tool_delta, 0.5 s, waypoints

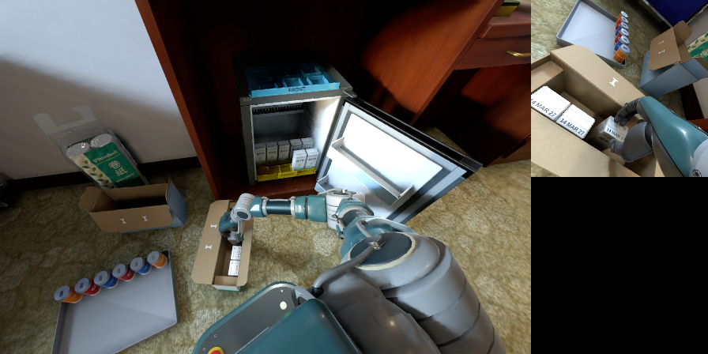R -137 794 311, 18 98 -1, -98 18 4, 31, tips 15 26 125, 23 71 126, 7 72 125, -10 40 66, -22 39 59. Base. Head -32 52. Camera 939, 0 79 61, 100 0 0

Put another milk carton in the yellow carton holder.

R501498509481500501502t500499500i501502501m499499501r500500500l500500499 B500500500 E501500
